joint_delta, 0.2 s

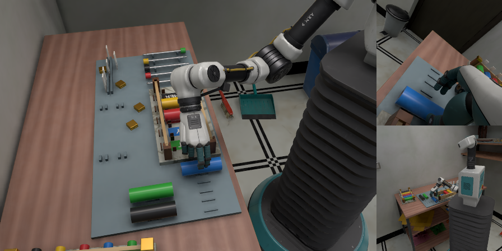R joints 23 17 92 53 -88 -52, 515 -217 900, 6 10 -99, 50 86 12, 44, tips 15 17 125, 24 76 125, 7 76 126, -10 40 66, -21 39 59. Torso joints 408. Base. Camera 891 186 1621, -43 -53 -73, -76 64 -1

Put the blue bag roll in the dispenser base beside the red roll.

R492496488496514485500t500500500i500499500m500499500l500500500 B500500500
